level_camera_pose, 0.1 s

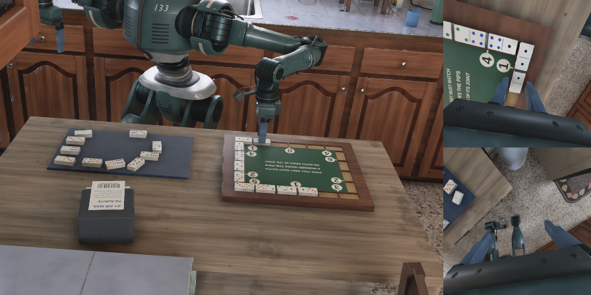R -505 584 1593, 0 100 0, -88 0 48, 110. L 173 753 1396, 0 100 1, 1 -1 100, 35. Base. Camera 1647, 3 50 87, 100 -7 0
R374646648500600500412500548110 L543688599500600501501499600035 B500500500

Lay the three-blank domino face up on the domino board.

L538684597500600501501499600035
